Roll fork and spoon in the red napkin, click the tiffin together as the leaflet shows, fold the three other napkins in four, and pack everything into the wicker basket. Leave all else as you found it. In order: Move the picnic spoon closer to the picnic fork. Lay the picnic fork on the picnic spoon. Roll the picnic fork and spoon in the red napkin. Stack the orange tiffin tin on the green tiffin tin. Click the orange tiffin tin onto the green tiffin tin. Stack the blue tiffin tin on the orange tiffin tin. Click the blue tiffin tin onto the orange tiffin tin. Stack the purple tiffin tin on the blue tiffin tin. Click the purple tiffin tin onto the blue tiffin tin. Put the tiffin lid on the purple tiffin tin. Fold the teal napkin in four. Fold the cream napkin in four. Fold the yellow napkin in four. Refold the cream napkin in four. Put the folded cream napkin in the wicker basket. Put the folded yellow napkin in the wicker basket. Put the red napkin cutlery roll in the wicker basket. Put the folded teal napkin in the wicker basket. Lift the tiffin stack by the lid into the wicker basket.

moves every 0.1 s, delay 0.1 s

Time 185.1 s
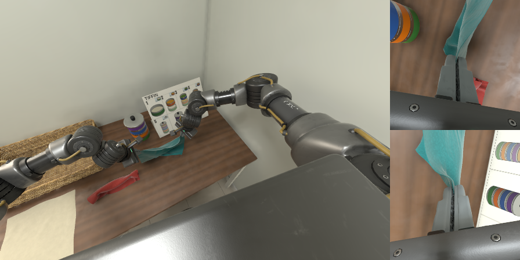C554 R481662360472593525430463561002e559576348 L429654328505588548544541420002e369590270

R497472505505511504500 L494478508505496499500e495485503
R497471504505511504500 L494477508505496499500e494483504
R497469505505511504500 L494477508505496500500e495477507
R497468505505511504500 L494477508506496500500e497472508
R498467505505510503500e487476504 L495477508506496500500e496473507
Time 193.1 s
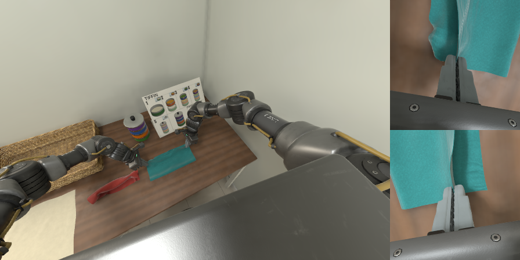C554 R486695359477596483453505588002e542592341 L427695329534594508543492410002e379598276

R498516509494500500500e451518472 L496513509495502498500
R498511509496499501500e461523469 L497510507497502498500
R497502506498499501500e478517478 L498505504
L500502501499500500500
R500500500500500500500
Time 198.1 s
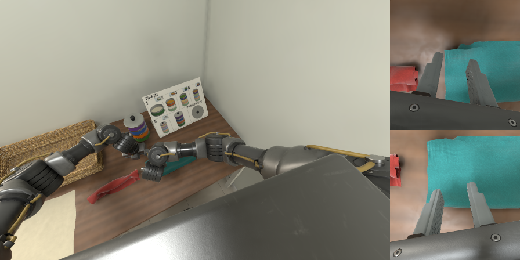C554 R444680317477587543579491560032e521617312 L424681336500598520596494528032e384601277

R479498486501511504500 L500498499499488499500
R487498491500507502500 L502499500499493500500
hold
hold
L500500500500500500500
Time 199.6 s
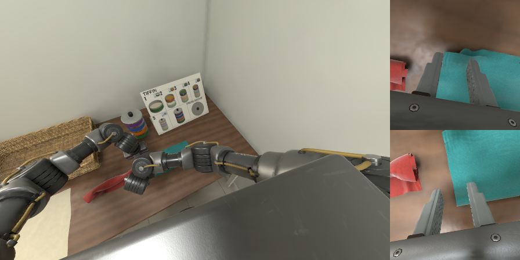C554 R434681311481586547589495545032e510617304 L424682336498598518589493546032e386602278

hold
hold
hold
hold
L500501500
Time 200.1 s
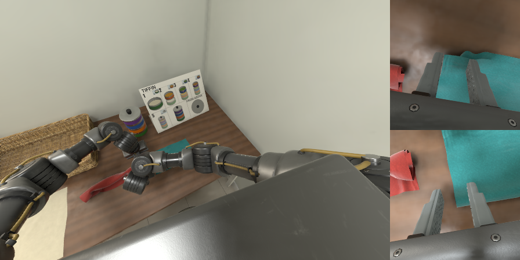C554 R434679311481586547589495545032e510618304 L424680336498598518589493546032e385601278

R501504500 L501504499500500500504
R501512499501500501500 L502512496
R502518499 L503518493
R502520499 L503520491
R501516499 L502516493
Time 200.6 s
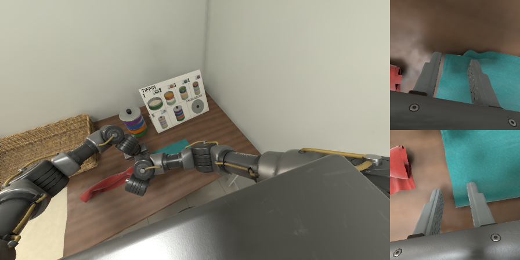C554 R434683311480585548589495545032e511617305 L425684334498598518589493546036e386603277

R500508499
L501502499
hold
R501500500
R501501500
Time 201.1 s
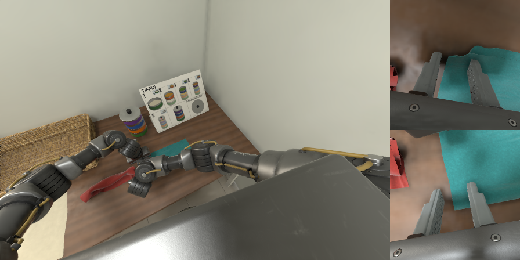C554 R435688310480585549589495545032e510616305 L425689332498598518589493546036e387606275

R500502500 L500501500
R500502501 L500502499
R499502501 L500503499
R500503501
L500503500
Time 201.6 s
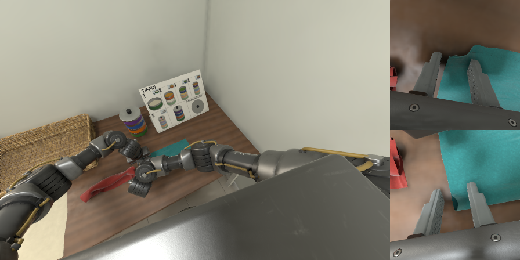C554 R435688311480585549589495545032e510616305 L425689332498598518589493546036e387606275

hold
hold
R500503501
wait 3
R500503501500500500496 L500503500501500499496
L501502500
R501502502
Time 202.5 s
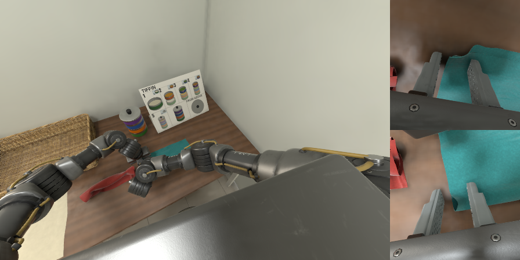C554 R434688311480585549589495545029e510616306 L425689333497598519589494546034e386606276

R502502502499500499496 L503502501500501499496
R503502503 L503502502
R503502502500500500496 L504502502501501499496
R503502502 L504502502501500499500
R502502502499500500496 L503502501501500499496
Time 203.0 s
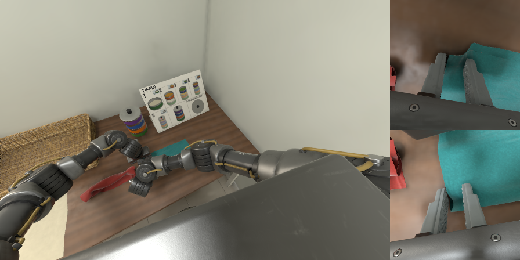C554 R435688311481585549589494545020e511616306 L426689333497598518589494546025e388606276

R502503502 L504502502
R503503502500500500496 L503502502500500499496
L504502502
R504503503499500500496 L503502502501500499496
L503502502
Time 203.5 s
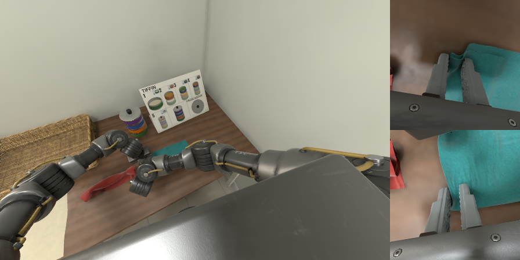C554 R436688312480585549589495545013e511616306 L427689333497598518589494546018e388606277

R503504502500500500497 L502502502500500500496
R503503502 L502502502
R503504502499500499497 L501503502500500500497
R503504502 L501503502
R503504502 L501503501500500500497
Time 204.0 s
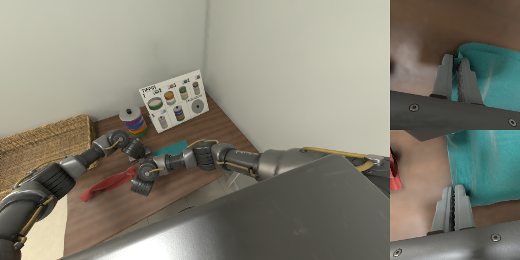C554 R436688312480585549589495545003e512617307 L428689334498598519589493546008e389606277

R503504502500500500500 L501502502
R503503502 L501503502
R503503502499500499505 L501503502
R502504502499500499500 L501503501500500500497
L500502501
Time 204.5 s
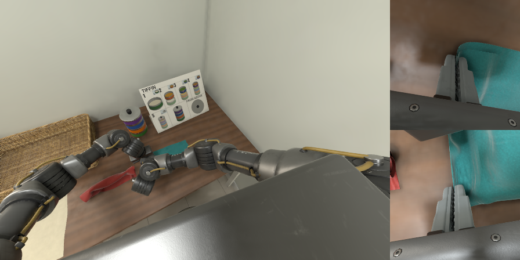C554 R437688313480585549589495546002e513617308 L429689334498598519589493546003e389606278

hold
L499503501500500500505
hold
hold
hold
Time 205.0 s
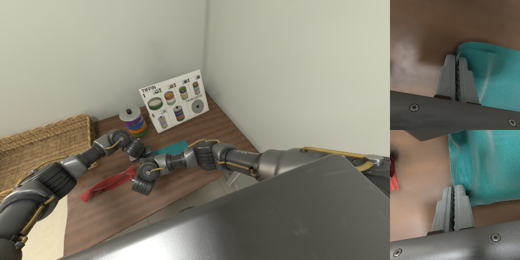C554 R437688313480585549589495546002e513617307 L429689334498598519589493545003e389606278

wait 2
R504496502 L501496502
R506489503 L503489503
R509482504499500501500 L506482505501500499500
R512477505 L509477505
R515476506 L511476505
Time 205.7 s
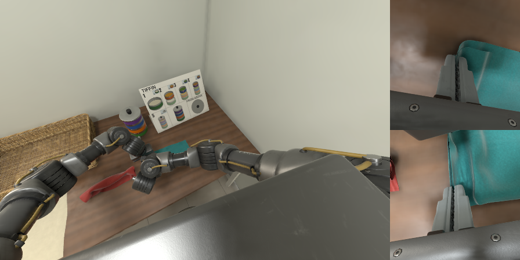C554 R440684313480586548589495546002e517619307 L431685335498598519588493546003e390605278

R516476507500501502500 L513477506501501498500e501486512
R517478508499501502500 L514479507501502497500e499481513
R518479510499500502500e524523478 L514479508e500480513
R521482512499500503500e527523479 L516482508501503497500e503486511
R524485513e527520481 L519484509502503496500
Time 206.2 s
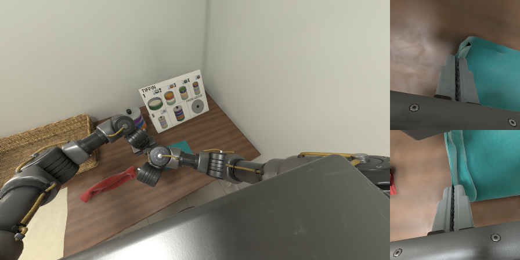C554 R448671317480586548589495546002e526629298 L438673339499598519588492548003e394597287

R526488514498501504500e528516485 L520487510
R526491514e529514488 L520490510502505496500
R527493515498501504500e529512489 L520492510502505495500
R528495515497501505500 L520494510503505494500
R528498515 L521496511503507494500
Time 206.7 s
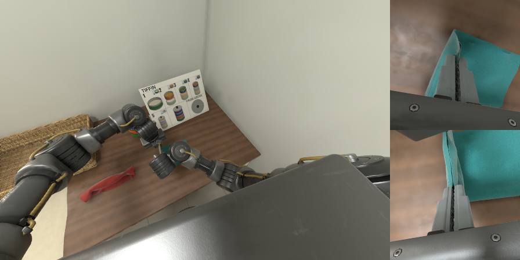C554 R460665323479585548589496546002e537637289 L450666345499598520586490550003e403592294

R529501515497501505500 L521499511503508494500
R528505515496500506500 L520504510503508493500
R527510515 L519508510503508493500
R525515515496501507500 L517513509504509493500
R524517514495501507500 L515516509504509493500
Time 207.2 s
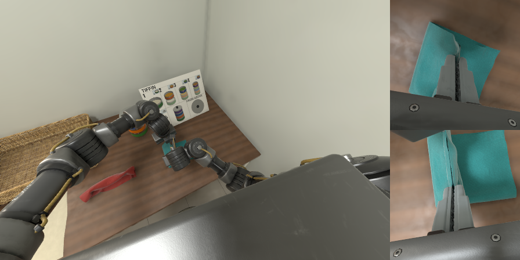C554 R473665330478585548588496546002e548640286 L463666351501598521584488552003e416592299

R519516511 L510515506504510493500
R514513508494500507500 L505512504505510493500
R509508506 L500507501
R505505504
hold
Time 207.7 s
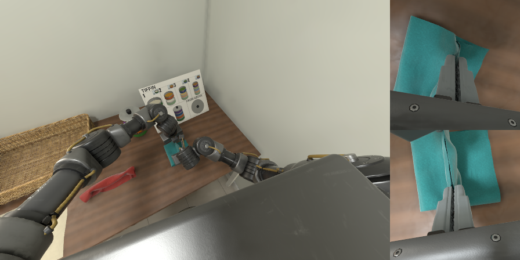C554 R480671333478584549589497546002e561637297 L470672355502598522583486554003e424594299

hold
hold
R502502502496501506500 L496502499502512495500
R501502501498501504500 L496502499501512497500
R501503500501500503500 L498503501499510499500
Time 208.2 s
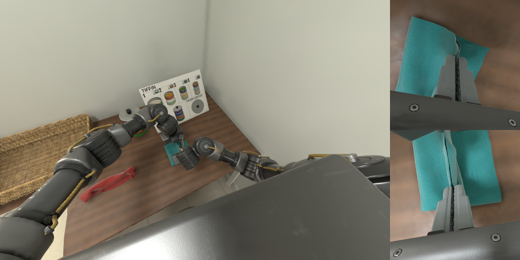C554 R480672333478584549589497545002e561636299 L470672355502598521584487552003e425594299

R501502501504500502500 L500502502497508500500
R500502500505499502500 L503502504496504501500
R503504500506499502500 L508502504495501501500
R510508502506499503500 L511506504496500498500
R514511503506499503500 L513510505497500495500
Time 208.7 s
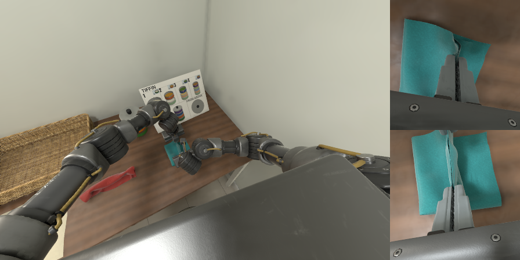C554 R481673334475578558589495545002e565623318 L472674356504599513589491545003e431591301

R514512503504499502500 L511511505498500495500
R512510502503500501500 L509509504498500496500
R509507501 L506505502
L503501501500500499500
R503501498500499499500
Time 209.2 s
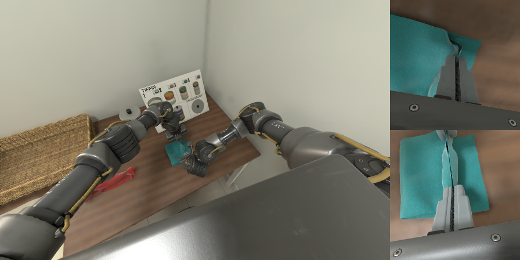C554 R487677336472573563589496545002e559601337 L477679358511599509588486545003e441590302

R501501498
hold
hold
hold
R503503498499500500500 L501502501501500499500
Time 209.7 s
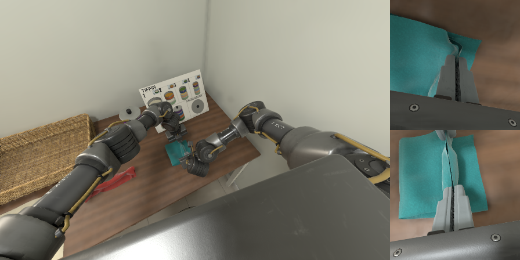C554 R487677336472572563589495545002e558600338 L477679358511599509588486545003e441590302

R505506499 L502504501502500497500
R506508499498499501500 L503506502504500495500
R507510500497500501500e488483510 L504508503504499493500
R508510500497500501500e490485507 L505509503504499493500
R508510500498500501500e494489506 L505508503505500493500
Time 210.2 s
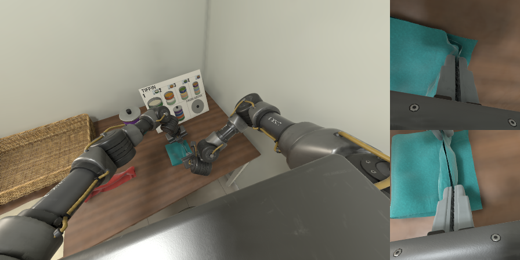C554 R490680337470573561589499545002e555594341 L479682359519597514586477545003e437594300

R510511500498499501500e495491504 L506507503505500493500
R509510499497499501500e496492503 L505507503505500493500
R507508499e499495502 L503506503504499495500
R505506499498500501500e502499501 L502505502503499496500
R504504498e503501500
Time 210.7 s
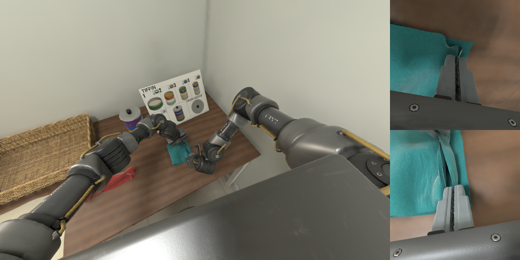C554 R494685339468574559589503545002e551589343 L482686360530593521583464543003e431600296

Re502501500
hold
hold
R502502497499499499520e505503499 L500500501500500500519
R503502497e507504499 L502500502
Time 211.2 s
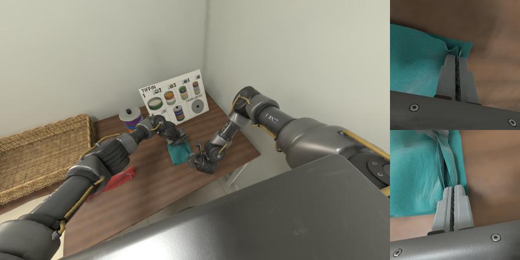C554 R494685339467574559589504545002e551588344 L483686360531593522582462542003e430601296

R504502497e508504499 L503500502501500499500
R503501500e507503499 L504500501
R503501501e506502499 L503500501
R504499501e507501500 L504499501501500499500
R508496502e511499501 L507497503502500497500
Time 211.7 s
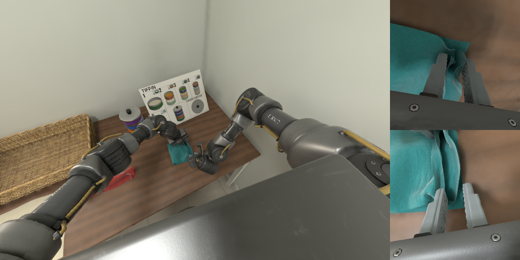C554 R496686339468575558589503545022e555589343 L484686361532592523582461542022e431601296

R511492503e516496502 L508495504503499496500
R510487501501500499500e519497501 L505490504503499496500
R507484499 L501485503503499498500
R505483498501500499500 L497482502
R503482498501500499500 L494481501501500500500e485493502
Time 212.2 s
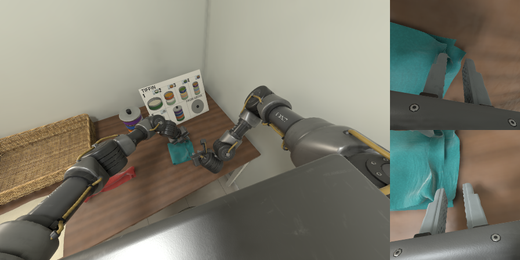C554 R501679339469575559589502546022e564587344 L486680363536589528579455541022e426602295

R502482498501500498500 L493481501e485492503
R502484499 L494483501e487493501
R502490500 L497489501e494495501
L499496500500500500500
hold
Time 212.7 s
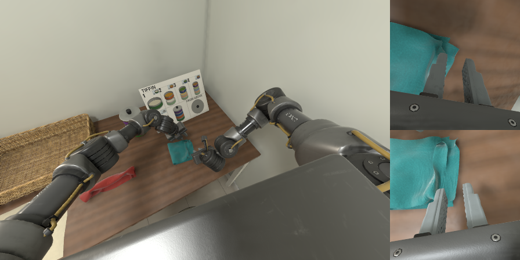C554 R502672339470575559589500546022e572589343 L484673363536589528579455540022e421599296

hold
hold
hold
hold
hold
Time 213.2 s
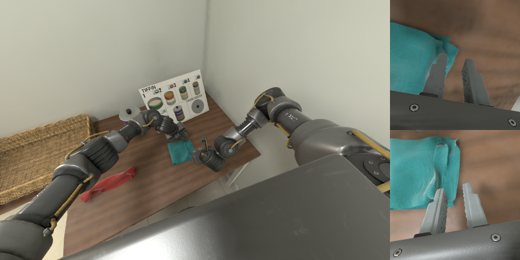C554 R502672339470575559589500546022e572589343 L484673363536589528579455541022e421599296

R500500500
hold
hold
R500497500e501498500 L500497500
R500491500e501492500 L500491500e499491500
R500484500e500485500 L500484500e499484500
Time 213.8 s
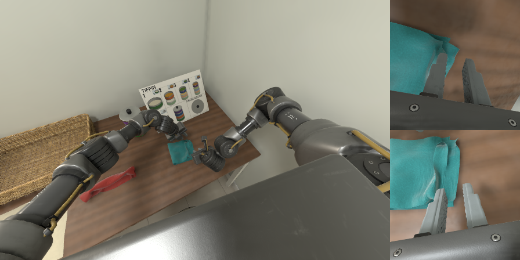C554 R502672339470575559589500546022e572589343 L484673363536589528579455541022e421599296

R500482499e499481500 L500482500e500482499
R500485499e499484500 L500485499e500485499
Re499493500 Le500493499
L500499500
R500500501
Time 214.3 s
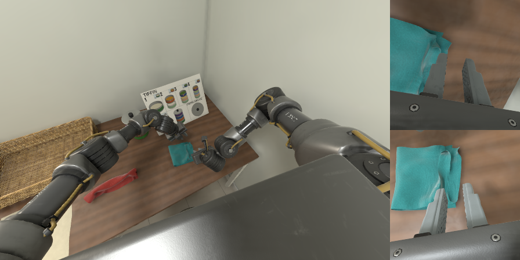C554 R502672339470575559589500545022e572589343 L484673363536589528579455540022e421599296

hold
hold
R499500498500497497516 L495499493501503502516
R497501497499493493500 L489498486501506504500
R497501496498490490500e525537476 L484499479501510505500
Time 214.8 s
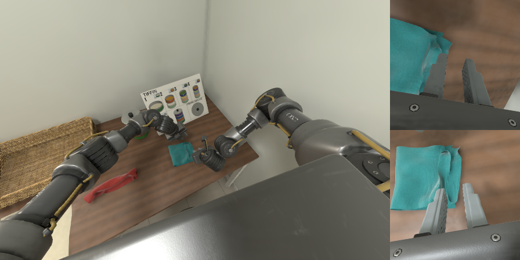C554 R501672338470576558587497549022e578595339 L482673361535589528581456538030e418599295

R498500497499488489500e513536475 L482499475502512506500
R498500498499487488500 L481499474502513506500
R499501498498487487500 L480499474501513506500
R499500499499487487500e475510498 L481499475501513506500
R499501499499487487500e469493511 L482500475501513507500
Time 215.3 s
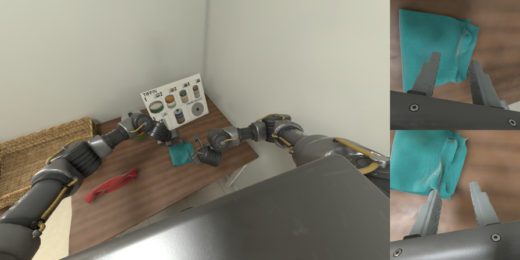C554 R501672337474583550574484566038e579609329 L473672350532592524591464519038e407599292

R499501499499487487500e467483518 L483500476502513507500
R499501498498487487500e467477520 L483500477502513507500
R500501499498487487500e469473519 L483500477501512506500
R500501499498487487500e470472517 L485499478501512506500
R501501499498487487500e472473515 L486500479501513507500
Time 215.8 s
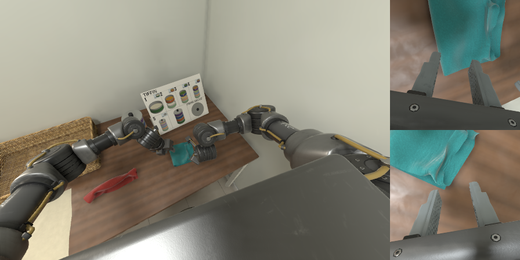C554 R500673336483589542550471582038e564601337 L464672337525595520597475496038e397598288

R501500499499487487500e473477512 L487500481501513507500
R501500499498487488500e475479508 L488500481501513506500
R501500499498487489500e479480507 L488500482502513506500
R500500499498485492500e490483506 L489500483502513507500
R500500499498483495500 L491500484501513507500
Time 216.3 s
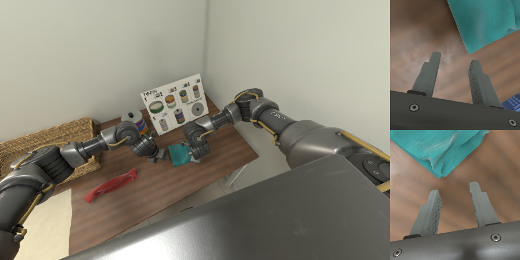C554 R501674335495593536517465592038e550587344 L456672325517597518594489469038e390595286

R501500499497482496500 L493501485500513505500
R501501499497482496500 L494501485500513503500
R500501499498483497500 L494501485500514503500
R499501498498483497500 L493501485499514503500e494493500
R500501499498482497500 L494501485499514503500e495489503
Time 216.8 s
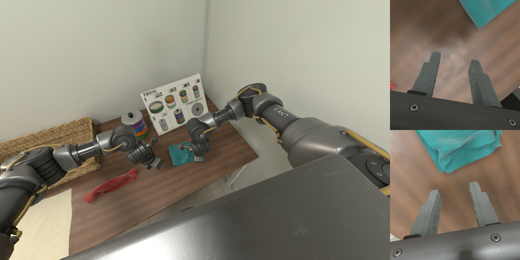C554 R501674335491595530487469594038e554585345 L452673318514598516585496448038e387594284

R501502500497482497500 L495501484499514503500e495487504
R502503499497482496500 L497502483499514503500e496491503
R502502499498483496500 L497502485499514503500e497496501
R502502499498483497500 L497503484499514503500e499499500
R501502499497482497500 L498503484499514503500
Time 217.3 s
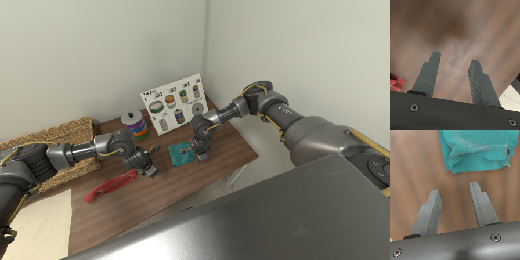C554 R501675334489597523455475586038e558583346 L450673309512599511569500428038e385589286

R502503499497482497500 L499504484499514503500
R503503499498483497500 L500503484500514502500
R504503499498483496500 L500504484500514503500
R503503499498482496500 L500504485499514503500e505495506
R502503500498482497500 L501504486499514503500e507490510
